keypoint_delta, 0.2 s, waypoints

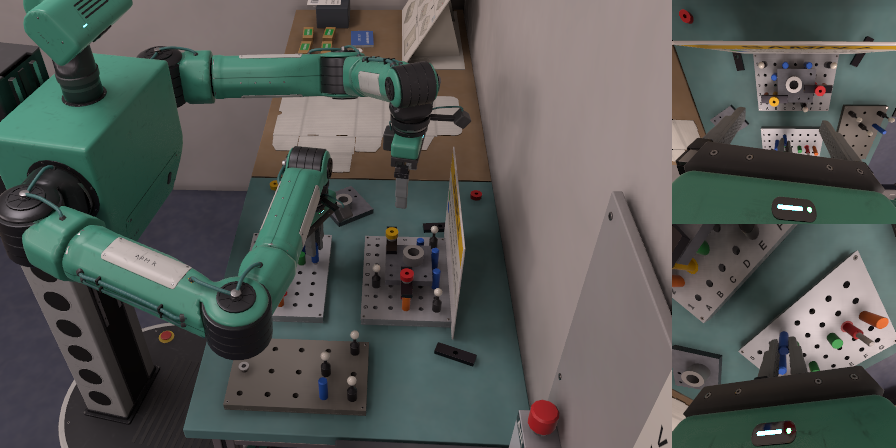R -74 961 1021, 0 100 0, -56 0 -83, 14. L 111 788 1011, 0 100 0, -24 0 -97, 110. Camera 1886, -2 66 75, 100 3 0

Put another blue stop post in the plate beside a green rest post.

R502508499490500490506500513 L501500500500500501500500501
